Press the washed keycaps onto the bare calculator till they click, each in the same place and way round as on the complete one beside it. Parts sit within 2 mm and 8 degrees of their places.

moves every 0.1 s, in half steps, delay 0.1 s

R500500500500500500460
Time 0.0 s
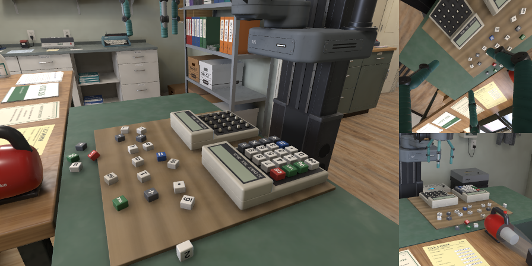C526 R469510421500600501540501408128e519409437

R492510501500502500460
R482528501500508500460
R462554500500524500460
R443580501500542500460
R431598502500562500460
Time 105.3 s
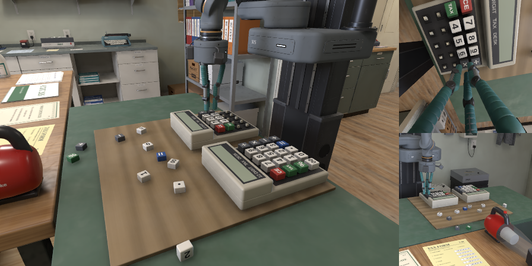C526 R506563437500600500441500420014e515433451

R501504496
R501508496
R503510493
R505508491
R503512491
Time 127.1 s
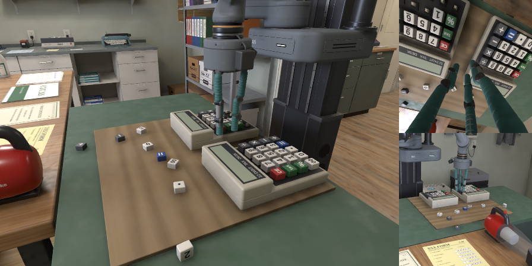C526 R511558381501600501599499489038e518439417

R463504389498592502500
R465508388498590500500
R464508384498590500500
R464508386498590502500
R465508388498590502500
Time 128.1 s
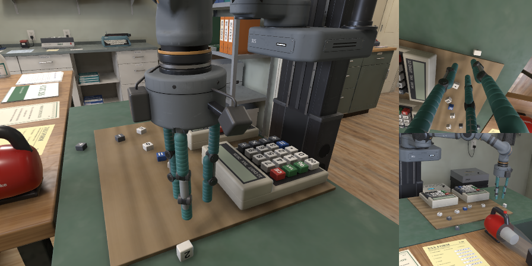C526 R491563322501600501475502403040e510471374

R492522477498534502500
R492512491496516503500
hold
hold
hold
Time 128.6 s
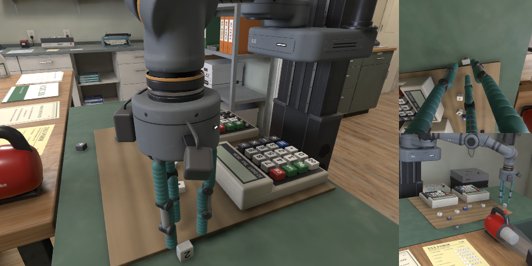C526 R489568316500600500447500415040e511481368

hold
R500500498
hold
R498508498
R498518498
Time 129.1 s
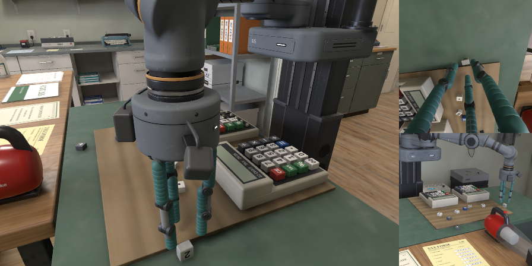C526 R489568315500600500448500415040e511481368

R498522498
R498522498
R500518498
R500514500
R500508500
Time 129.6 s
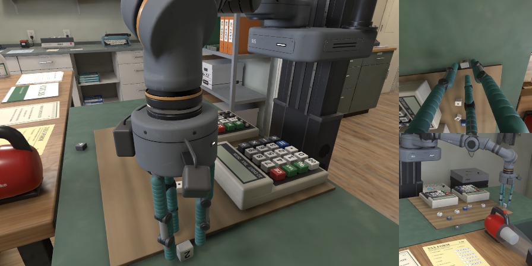C526 R489573315500600500448500415040e512486367

hold
hold
R500500500
R500500500500500500483
hold
hold
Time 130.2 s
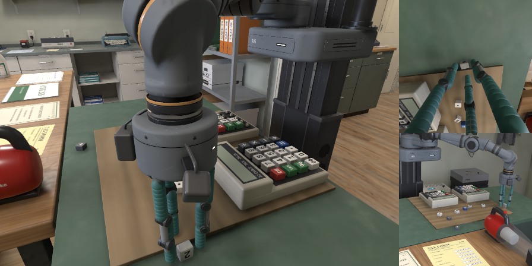C526 R489574315500600500448500415039e512486367

hold
hold
hold
R500502500500500500495
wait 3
R500496500
R500486500
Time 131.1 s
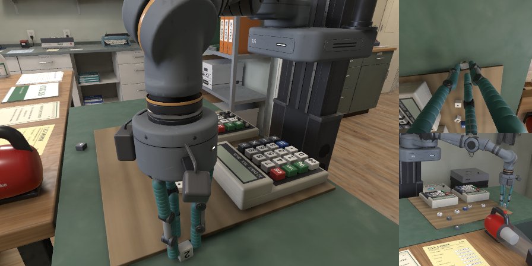C526 R489574315500600500448500415027e512487367

R499472504
R498458511
R489462528
R480486552
R479506556
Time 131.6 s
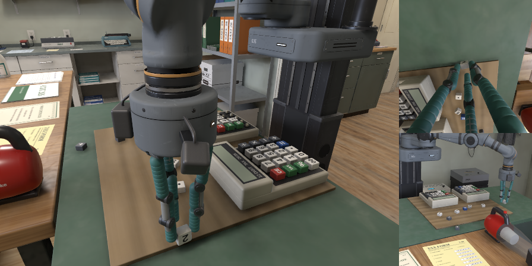C526 R488567318499600500448499415027e510479371

R486512539
R495514517
R501518504502500500500
R500518500e500520498
R498514500
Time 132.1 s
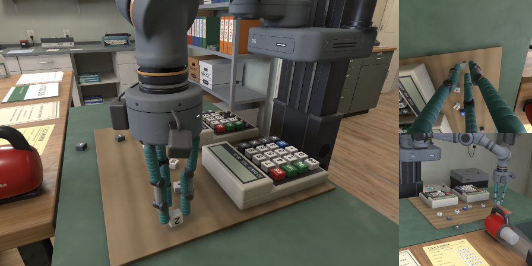C526 R484570327500600500448500415027e505476378

R498508500
R500504500
R502504500500500500513
hold
hold
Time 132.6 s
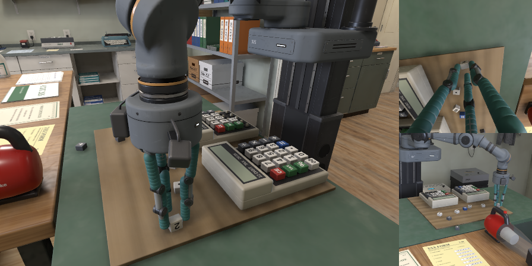C526 R484572327500600500448500415027e505479378

hold
hold
hold
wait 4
R500496500
R500488500
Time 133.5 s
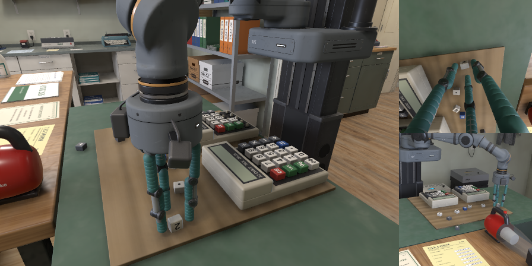C526 R484572327500600500448500415040e505479378

R500478500
R500470500
R500464500
R498464502
R498470500
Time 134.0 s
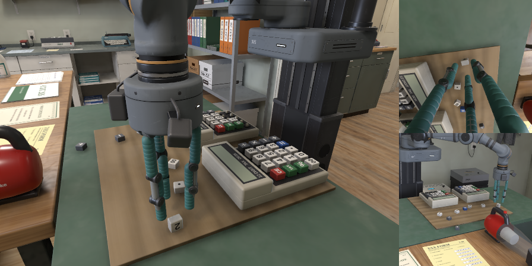C526 R484565326500600500448500415040e505474379

R500482500
R502490500
hold
R500500500
hold
hold
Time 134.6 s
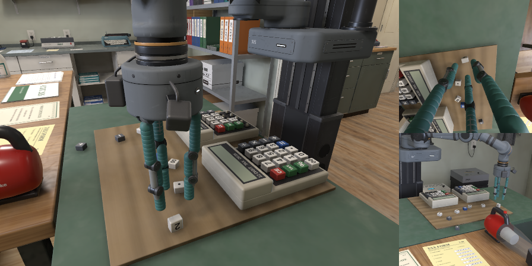C526 R484561327500600500448500415040e505471379

R500500500500496500500
R500500500500488500500
R502502498500468500500
R501504496500448500500
R503504495500428502500
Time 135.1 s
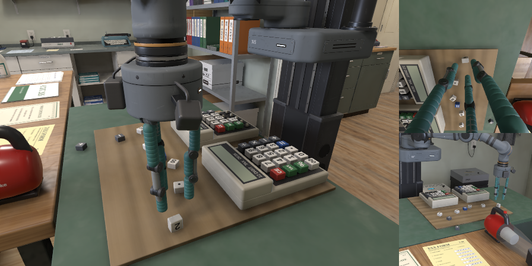C526 R484561326500600500463500407040e505471379

R503504495498414502500
R503504495498408500500
R503504495500406500500
R505506493500406500500
R505508491500406502500e505512493
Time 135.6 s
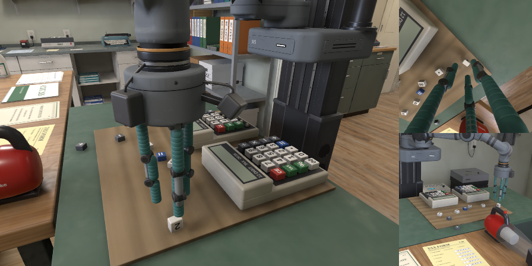C526 R485562325500600500544500410040e506470377

R505508491500406502500
R505506493500406500500
R503506495500406500500
R503506495500408500500
R503506495498406500500
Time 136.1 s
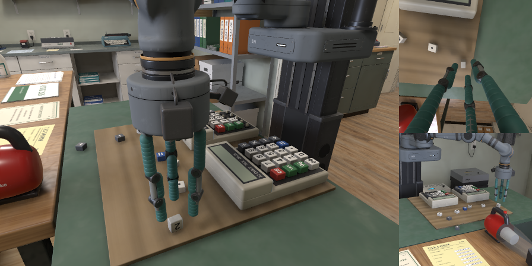C526 R487564323500600500598500478040e507472375

R501506496498406500500
R502504498500406502500
R504504497500408502500
R502502498500414500500
R500502500500424500500
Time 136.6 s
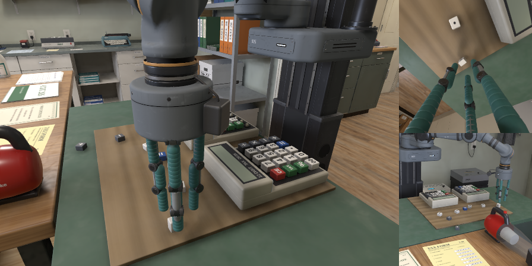C526 R487566322500600500579500561040e508472373

R500502500500444500500
R500502500500466500500
R500500500500484500500
hold
hold
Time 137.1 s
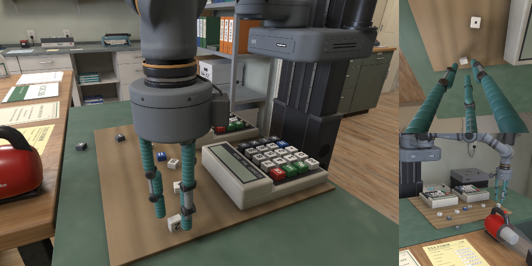C526 R487566322500600500551500586040e508472373

R498500500500500500500
hold
hold
hold
R498510500
R496518501
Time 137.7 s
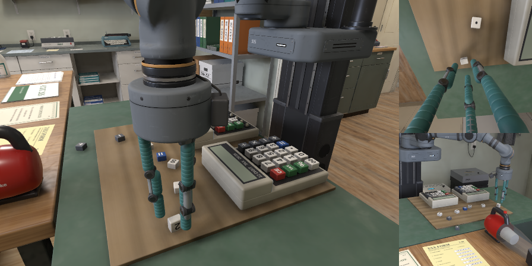C526 R487566322500600500551500586040e508472373

R498522500e499518504
R500520500e498522502
R500518502e500514498
R498514500e500506498
Re500504498
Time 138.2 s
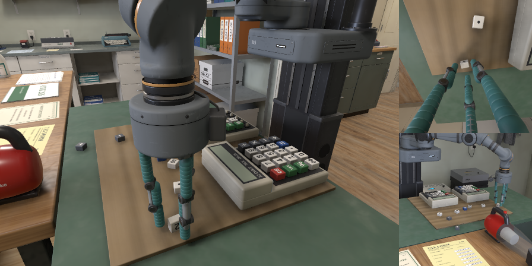C526 R487572322501600500551500586040e508476373

R500502498500500502483
hold
hold
hold
hold
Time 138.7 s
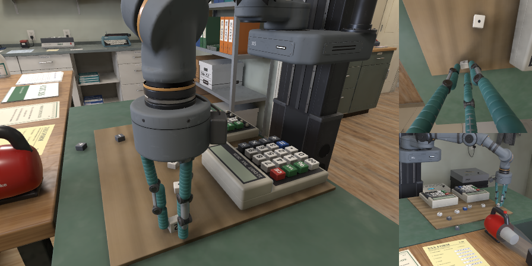C526 R486572322500600500551500586027e508477372

hold
R500502500500500500495
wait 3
R500500500
R500492500
R500480500
R500470500496500499500
R500468500493500495500
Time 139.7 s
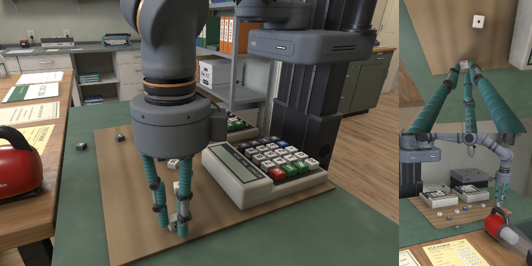C526 R486570322500600500551500586027e508475373

R498474502482500489500
R499486504470500481500e457474572
R495496509457500475500e443494595
R492502512448500470500
R490508514444500467500
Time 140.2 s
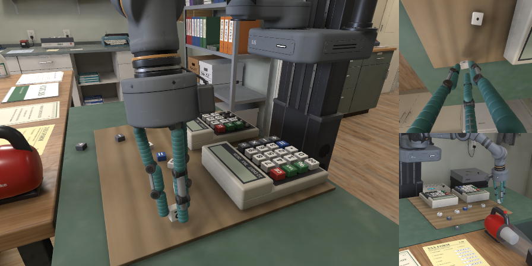C526 R487565323511597479552512585027e500469387

R490510512444500467500
R491508508448500470500
R495506505453500475500
R496504503464500482500
R498504502476500488500
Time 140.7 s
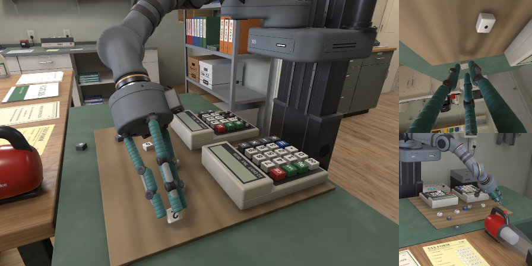C526 R485567326535571439558535573027e488485412

R500510500489500494500
R500516500
R502516500
R500512500
R500506500
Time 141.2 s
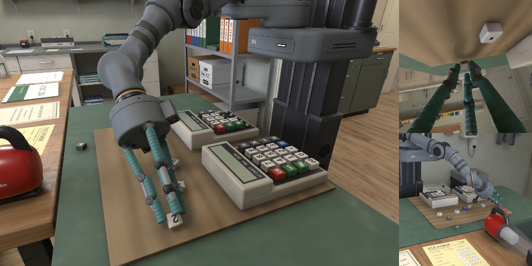C526 R485570326539562431560539569027e487494416

R500504500500500500513
hold
hold
hold
hold
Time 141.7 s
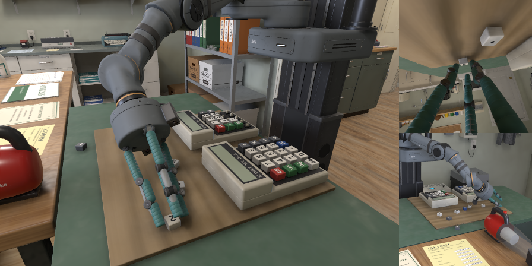C526 R485571326539562431560539569038e486495416

hold
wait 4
R498500500
R497496505
R494490511e500498514
R489482520e500504526
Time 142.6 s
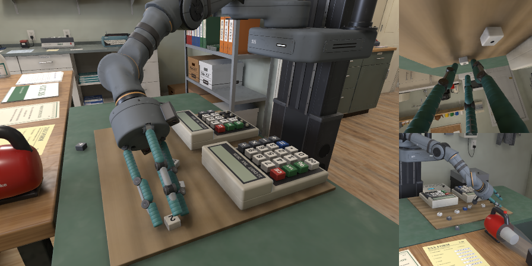C526 R484571326539562431560539569040e486494416

R486478525e496496525
R486478525e496484523
R488478522
R491488518
R495490509
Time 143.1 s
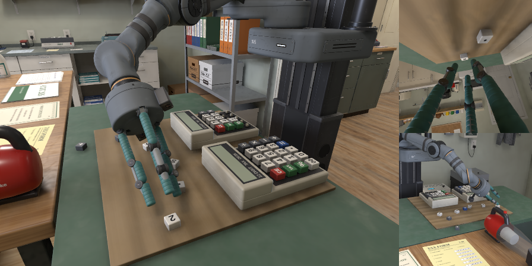C526 R481565332538562431561539569040e486492423

R499496504
hold
hold
R502494498505500503497
R505488491515500508500
R516498475538500520500
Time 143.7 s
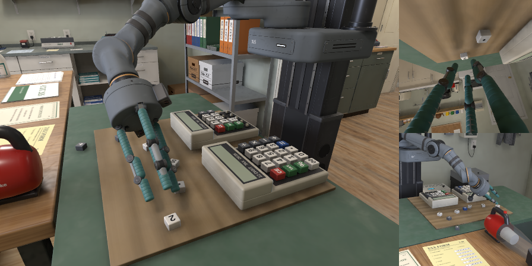C526 R481564333538563432560539570038e486490423

R524514463560498532500
R524520459567498537500
R519522466568500539500e567460355
R512520478563500538500e570506362
R506514487550502532500e564520388
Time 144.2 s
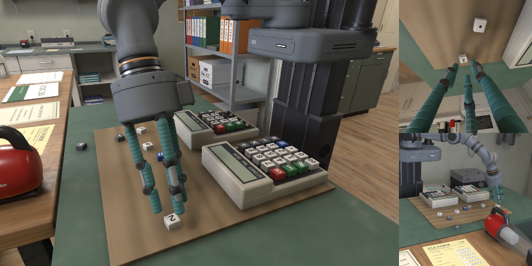C526 R485567326518595473551515584037e496473394

R501512494535502525500
R500512500520500513500
hold
hold
hold
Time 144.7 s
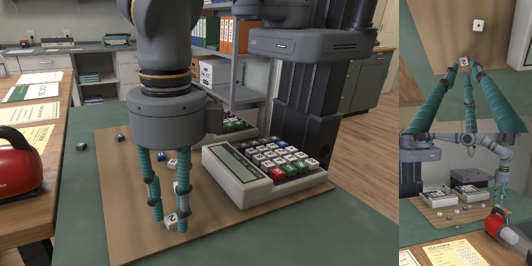C526 R486569324501600500550500586037e506477375

hold
hold
R498508500500502500500
R496514503
R498516500500502500500
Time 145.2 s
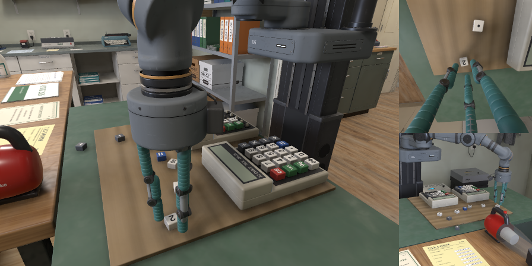C526 R486570324500600500551500586037e506477375

R498514498
R500508500
R502504500500500500486
hold
hold
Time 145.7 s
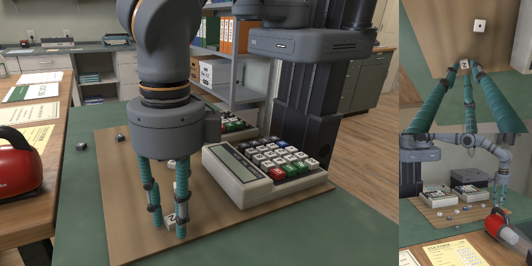C526 R485573324500600500552500586037e506479375

R500500500
hold
hold
R500500500500500500496
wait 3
R500496500
R501482504500502500500
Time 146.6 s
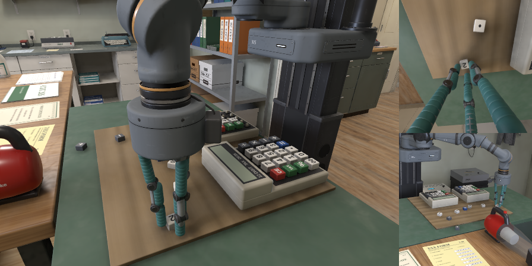C526 R485573324500600500552500586027e506480375

R504462511500508500500
R511446541500518500500e498426537
R522438571500528500500
R529446597500540498500
R533462612502550498500
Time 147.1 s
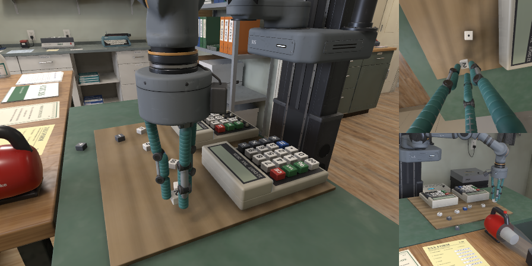C526 R488562332499600499562501578027e507465384

R536478618504556497500
R538488617504556497500
R538494617504556497500
R537496620502556498500
R537496620502556498500
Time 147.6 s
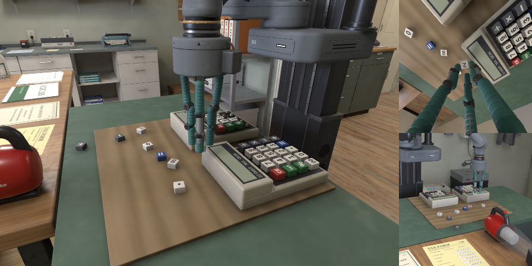C526 R498556363499600499592501538027e511447409

R537496620502556498500
R537498620504556497500
R537500620504556497500e532470582
R536500618502556498500e531470576
R538502615502556498500
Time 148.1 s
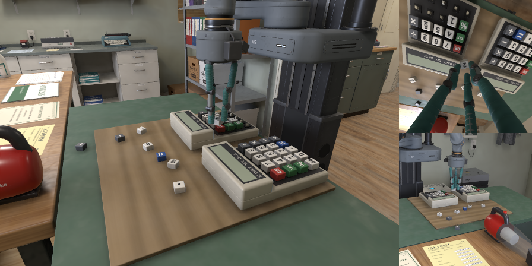C526 R508555396499600500599501486027e520436433

R534508604502552498500e518470546
R525512587502546498500e507478529
R516514558502534498500e503492516
R510514533502522500500e500504498
R505510515502510500500
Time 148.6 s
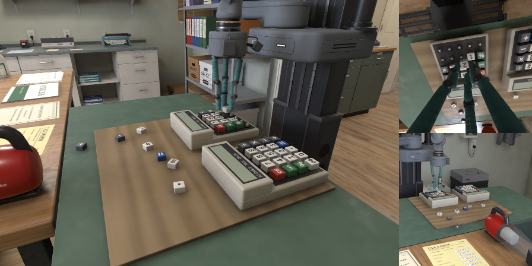C526 R516557421500600499583500445027e524429445

R501506504
hold
R500500500
hold
hold
hold
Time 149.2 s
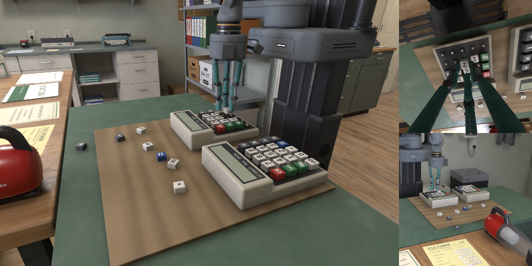C526 R517558423500600500581500441027e524430444

R500510500500502500500
R502520500
R500524500
R500522500
R500514500
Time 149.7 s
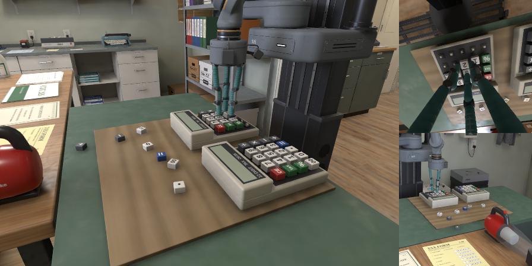C526 R517562423500600500580500440027e523432442

R500504500500500500510
R500500500500500500505
hold
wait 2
R500498500
R500496500
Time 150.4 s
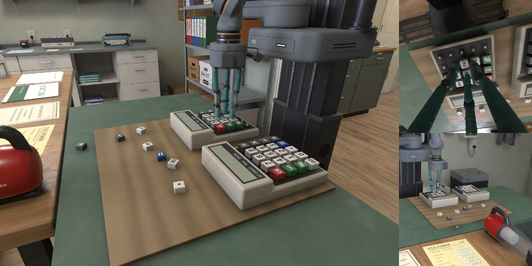C526 R517564423500600500580500440032e523434441

hold
R502498502500500500468
hold
R504500501
hold
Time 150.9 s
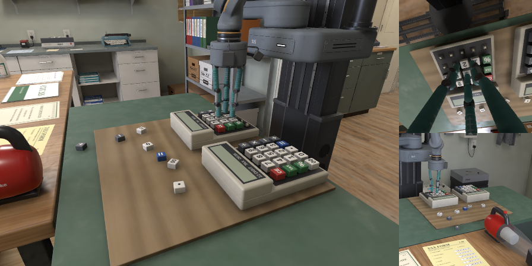C526 R517563423500600500580500440028e523433441

R502502502
R502504502
R504508501
R507508503
R509508505
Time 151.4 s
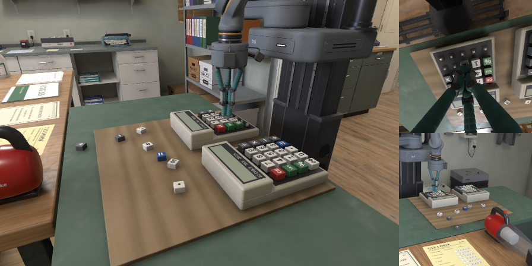C526 R518564423500600500580500440002e524434441

R507512503
R505518503
R505518503
hold
hold
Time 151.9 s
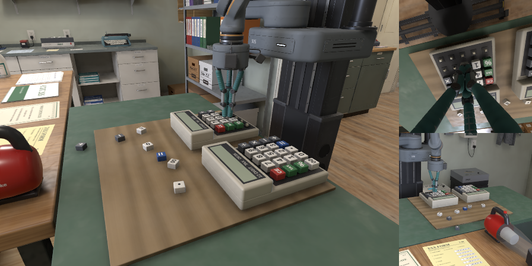C526 R519565424499600499580500440002e524434440

R505500503
R500484502502496498531
R471468497502490500500
R440464494500486500500
R407474489500482500500
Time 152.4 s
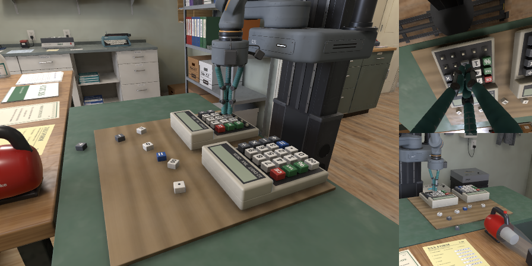C526 R517561424500600500582500443007e523432442

R386486487500478500500
R380494484500476502500
R380498486500476502500
R380502486500476502500
R378508486500474502500
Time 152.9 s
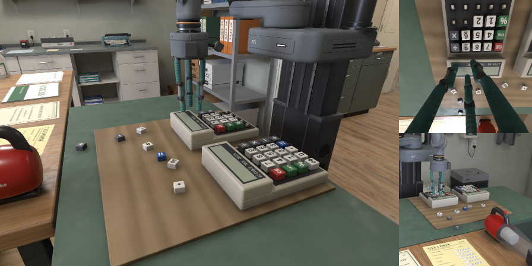C526 R488557420501600500592499461037e505432444

R378516486501474504500
R384524487501476504500
R405534490500478502500
R428542492499480504500
R457540495499486504500
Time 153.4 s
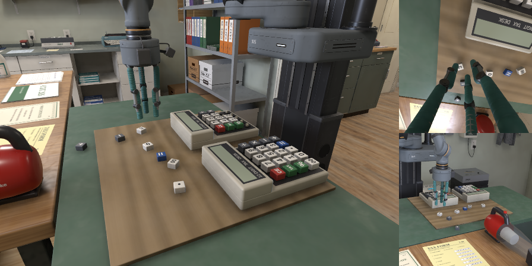C526 R457562417502600500598498483037e485444441

R483530497501490504500e491530493
R496516499
hold
hold
R500502500
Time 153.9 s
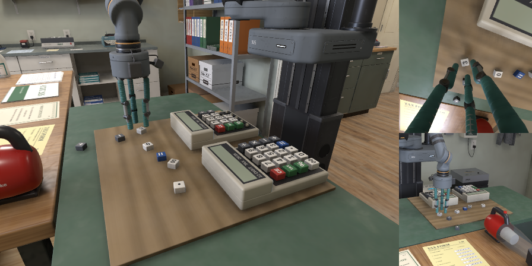C526 R451569416500600500600500491037e481450440

hold
hold
hold
R502508500
R502514500
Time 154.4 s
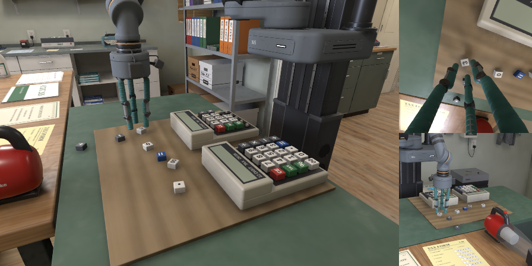C526 R451569416500600500600500491037e481450440

R500516498
R500514498
R500510500500502500500
R500504502500502500486
R500502500
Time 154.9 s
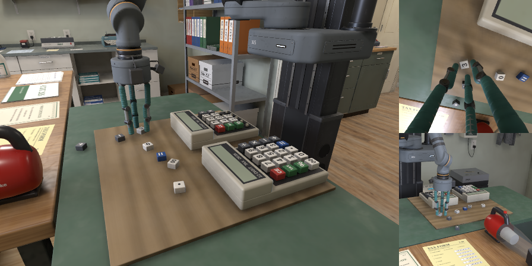C526 R451573416500600501599500490037e481453439

hold
hold
hold
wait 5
R500496502
R504478501500496500500
